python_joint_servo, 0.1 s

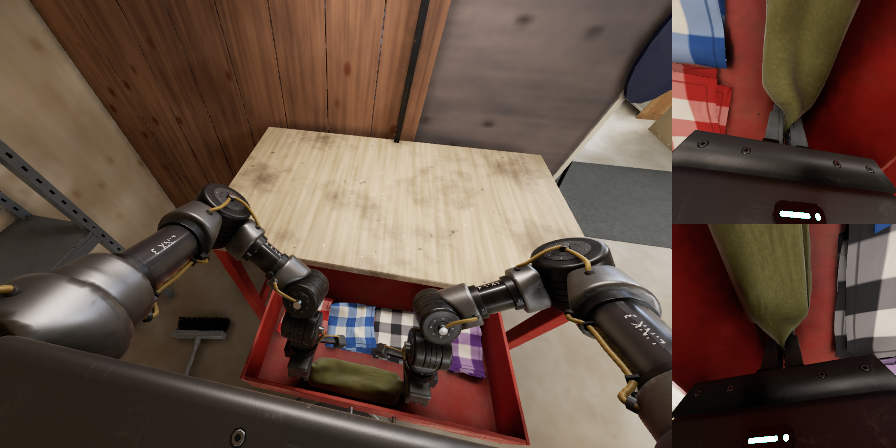R joints 65 15 -125 112 -58 -24 93, 242 -145 698, -24 0 -97, 97 1 -24, 5. L joints 66 10 -127 110 -56 -22 96, 242 118 698, -24 0 -97, -97 0 24, 5. Torso joints 766. Base. Camera 126 15 1457, 63 12 -77, 18 -98 0
right.servo_j([1.134, 0.270, -2.186, 1.952, -1.004, -0.413, 1.616])
right.gripper.move(0.005)
left.servo_j([1.153, 0.182, -2.213, 1.922, -0.977, -0.386, 1.684])
left.gripper.move(0.005)
torso.move(0.766)
base.move(0.000, 0.000, 0.000)

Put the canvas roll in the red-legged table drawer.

right.servo_j([1.115, 0.277, -2.169, 1.946, -1.015, -0.450, 1.605])
right.gripper.move(0.000)
left.servo_j([1.130, 0.195, -2.191, 1.918, -0.996, -0.428, 1.670])
left.gripper.move(0.007)
torso.move(0.767)
